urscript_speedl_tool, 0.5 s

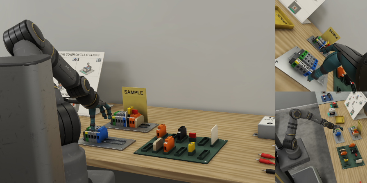R -168 477 1503, 4 98 17, 48 -17 86, 81, tips 13 -10 103, 20 86 105, 5 88 105. Base. Camera 555, -2 24 97, 100 7 0

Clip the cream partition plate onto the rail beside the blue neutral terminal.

speedl(in_tool([-0.075, 0.020, -0.006, 0.00, 0.00, 0.09]), a=5)
rq_move(70)
set_thumb([0.000, 0.033, 0.002])
set_index([-0.001, -0.027, 0.004])
set_middle([0.000, -0.028, 0.000])
set_base([0.000, 0.000, 0.000])
